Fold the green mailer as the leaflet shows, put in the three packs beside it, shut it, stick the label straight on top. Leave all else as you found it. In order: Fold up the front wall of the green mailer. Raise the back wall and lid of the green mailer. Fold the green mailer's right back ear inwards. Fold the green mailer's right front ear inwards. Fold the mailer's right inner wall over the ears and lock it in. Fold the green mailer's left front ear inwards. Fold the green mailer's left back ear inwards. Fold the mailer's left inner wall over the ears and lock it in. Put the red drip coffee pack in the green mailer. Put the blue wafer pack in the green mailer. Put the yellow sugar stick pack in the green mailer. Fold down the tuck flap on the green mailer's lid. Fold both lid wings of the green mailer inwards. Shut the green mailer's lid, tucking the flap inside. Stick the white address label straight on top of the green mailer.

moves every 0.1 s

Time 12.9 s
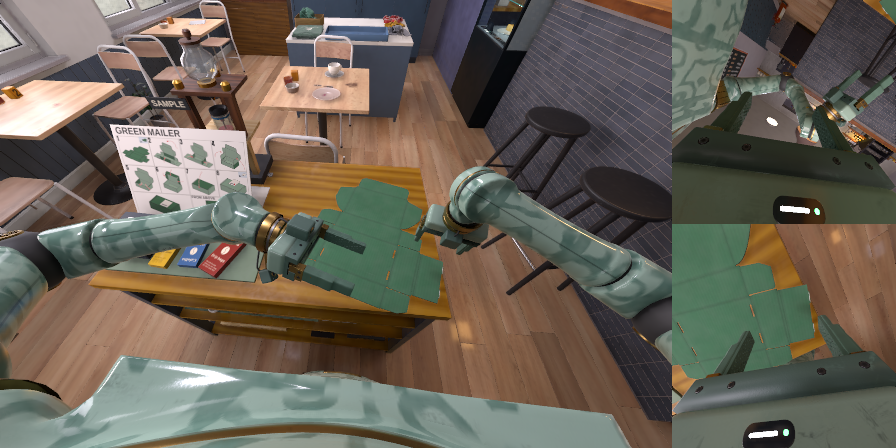C553 R564618323508598519592500461090e613577266 L510581289594511467527536589085e390572286 E506553

L513489515471483495500e501511494
L512492520466480496500e501513492
L509498524461477497500e501514490
L506507526457476498500
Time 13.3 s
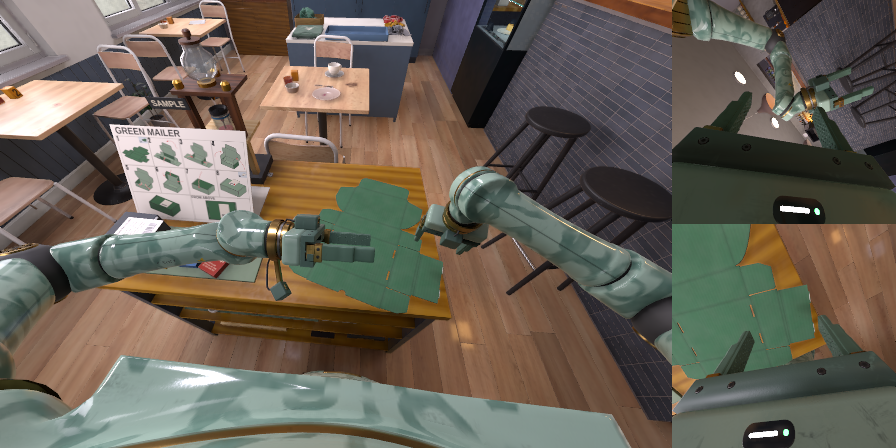C553 R564618323508598519592500461090e613577266 L515578296599497489510570571085e390577283 E506553

L502520527453475499500
L497531524452475501500
L493542517451475504500
L489550508452476506500e503515486
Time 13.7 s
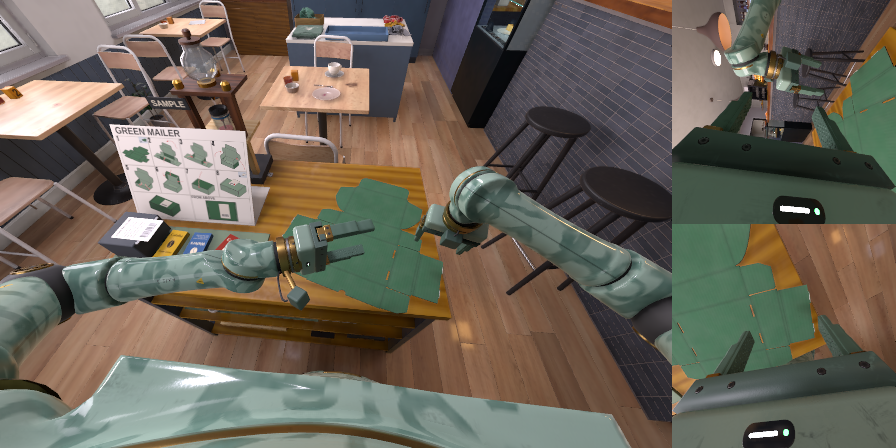C553 R564618323508598519592500461090e613577266 L515591308595508531492600499085e391583278 E506553

L486554498455478508500e503515484
L484554489459481509500e503513486
L483550482464483510500
L484544478468486510500
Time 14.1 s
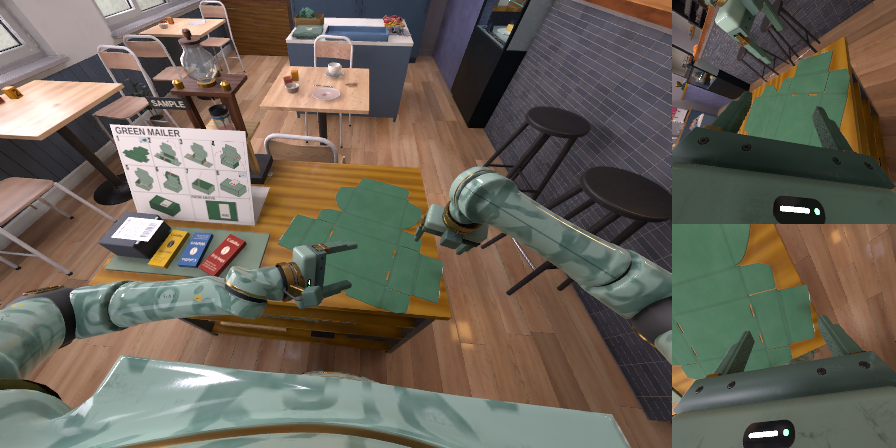C553 R564618323508598519592500461090e613577266 L508614304580543541489578438085e392589272 E506553

L485536477474489509500
L488528478480492508500
L491518484487495506500
L495510491493497504500
